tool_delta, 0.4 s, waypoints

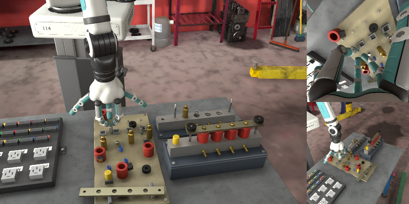R -132 549 681, 0 100 0, 18 0 -98, 18, tips 0 -17 147, 112 -37 129, 10 14 147, -10 14 147, -112 -36 129. Camera 1477, 0 58 82, 100 -1 0

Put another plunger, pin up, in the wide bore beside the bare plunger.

R500500526500500499499t500502500i500501501m500500500r500500500l500500500
